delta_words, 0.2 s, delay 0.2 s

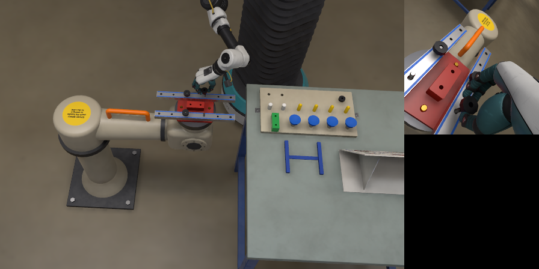R 46 1585 1069, 1 100 0, -100 1 -6, 21, tips 15 27 124, 25 62 125, 6 65 125, -10 42 56, -22 42 51. Base. Camera 2524, 2 88 47, 100 -2 0

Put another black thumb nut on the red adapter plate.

R right 1 down 2 away 1 tipaway 0 close 15t503511497i498493498m500495499r500501499l500500500 B500500500
